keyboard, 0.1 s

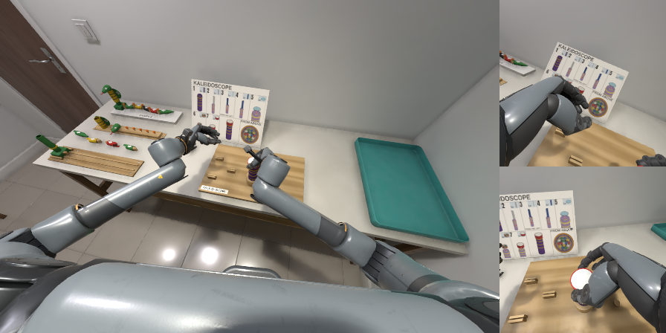R 16 535 411, -53 80 28, 58 10 81, 25, tips 16 18 123, 26 74 125, 6 45 63, -14 43 56. L -134 477 487, 77 57 28, 34 0 -94, 16, tips 17 -31 124, 25 -64 125, 6 -63 124, -13 -40 66. Base. Head 5 54. Camera 706, 0 81 59, 100 0 0

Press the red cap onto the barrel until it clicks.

R> d1 f1 i2 j2 x15 L> x1
